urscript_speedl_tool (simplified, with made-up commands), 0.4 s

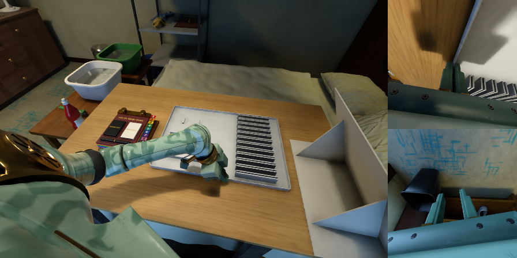R 314 905 -396, 38 91 -18, 4 18 98, 30. L 107 560 308, 50 86 -10, 19 0 98, 3. Base. Head 39 46. Camera 1361, 0 72 70, 100 0 0

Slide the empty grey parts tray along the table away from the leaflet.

right: speedl(in_tool([0.000, 0.000, 0.000, 0.00, 0.00, 0.00]), a=5)
right: rq_move(186)
left: speedl(in_tool([0.006, 0.118, -0.004, 0.00, 0.00, 0.00]), a=5)
left: rq_move(255)
set_base([0.000, 0.000, 0.000])
set_head([0.00, 0.00])
